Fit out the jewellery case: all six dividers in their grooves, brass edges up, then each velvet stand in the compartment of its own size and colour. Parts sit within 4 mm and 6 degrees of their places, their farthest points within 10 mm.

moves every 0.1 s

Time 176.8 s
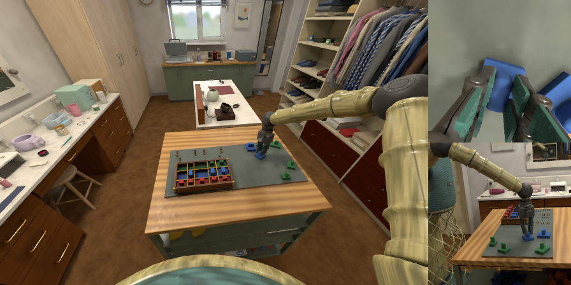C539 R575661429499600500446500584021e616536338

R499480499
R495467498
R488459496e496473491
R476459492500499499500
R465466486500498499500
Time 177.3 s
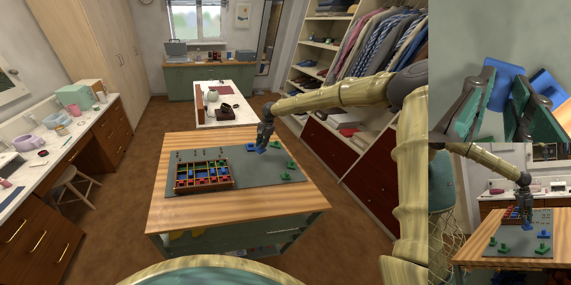C539 R570644427499600501445499584021e614525334

R456477483500495500500
R452486482499491500500
R450493481499487500500
R450494481499485501500
R449494481500484501500
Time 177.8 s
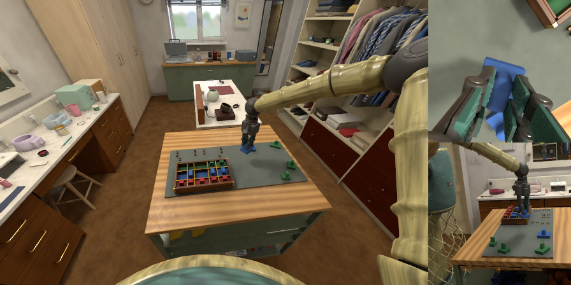C539 R544637416500600500431500572021e605517334

R450495481500483500500
R450496481500482500500
R449497480500482500500
R449499480500483500500
R449500480499483500500
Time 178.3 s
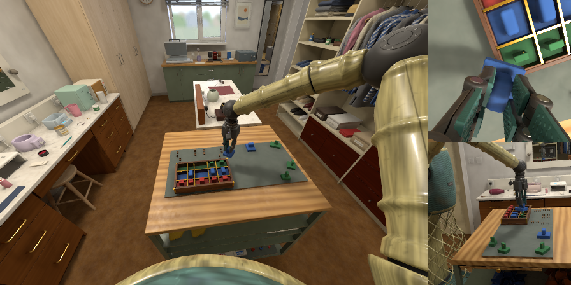C539 R517635406501600501411500546021e593514338

R449501481499483501500
R450502481500483501500
R449503481500483501500
R449503480500483500500e466503509
R449505480500483500500e466503508
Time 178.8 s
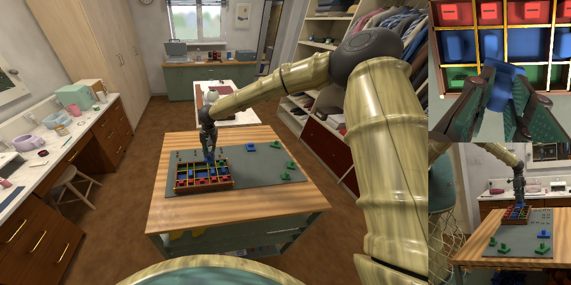C539 R490636395500600500401500516021e577516343

R449506481500483500500
R450506481500485501500
R451506481500487501500
R453508481500490501500
R458510484501494500500
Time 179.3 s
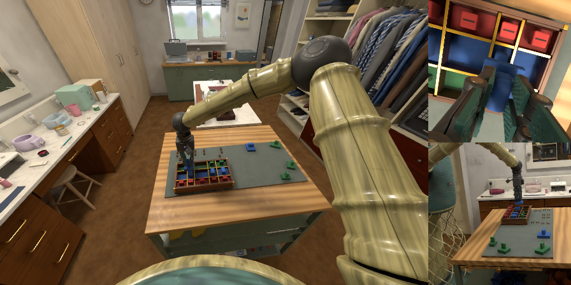C539 R463640385500600500401500489021e558520347

R471512489501497500500
R484512494
R495508498
hold
hold
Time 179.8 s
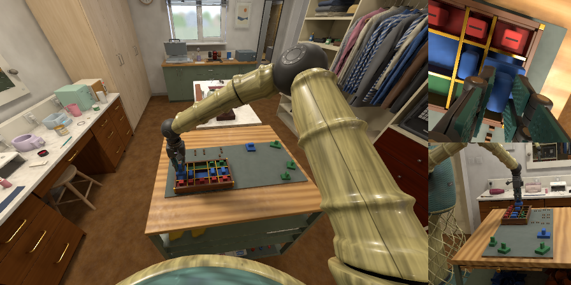C539 R455644382500600501401500486021e550523348

hold
R500502498499500500500
R501504498498500501500
R501507499
R500509500
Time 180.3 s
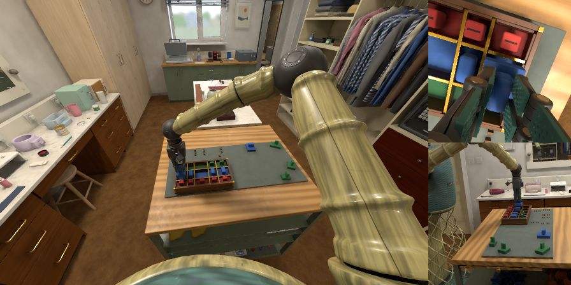C539 R455646381499600499401499486021e551525349

R499509499
R499508499
R500508500
R500509500
R500511500
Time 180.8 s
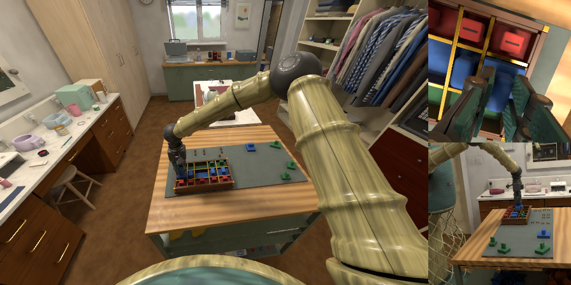C539 R455651381499600499401499486021e550527350

R500512499
R500512499
R500511500
R500509500
R500506500
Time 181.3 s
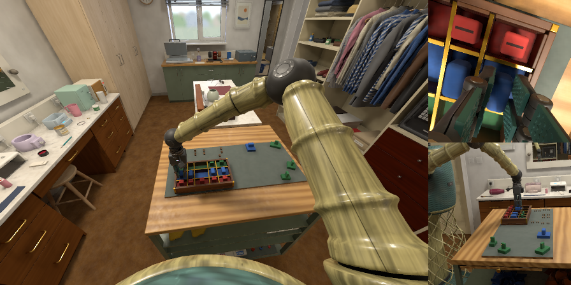C539 R455657381500600499401499486021e548531351

hold
hold
R500500500500500500510
R500500500500500500509
hold
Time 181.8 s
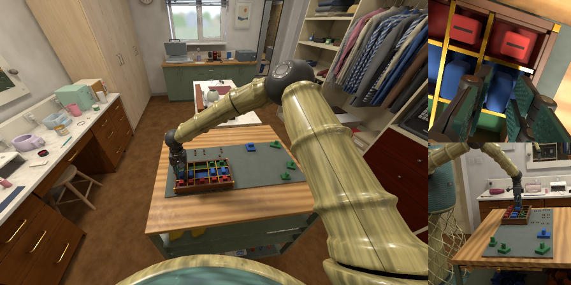C539 R455658381499600499401499487031e548531351

hold
R500498499
R501491500e500492497
R505483503
R517478511500499500500
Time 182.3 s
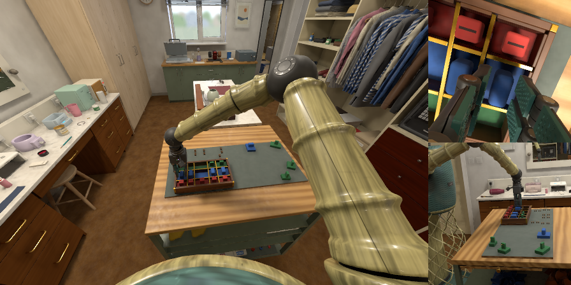C539 R456654382500600499401499486030e549528350

R530478519500497500510
R540482525500493500500
R545489527500488500500
R545493528500483499500
R545494529500479499500
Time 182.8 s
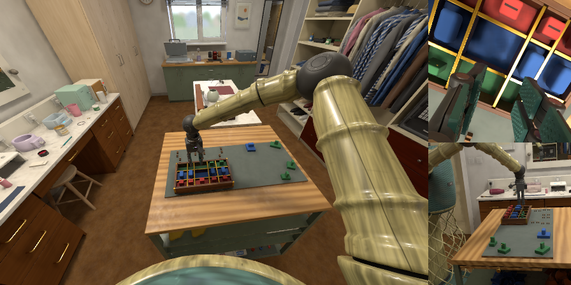C539 R476646395500600499405500469040e569528350

R545495529500478500500
R546496529500477500500
R547496529500477499500
R545497528500477499500
R545498528500477500500
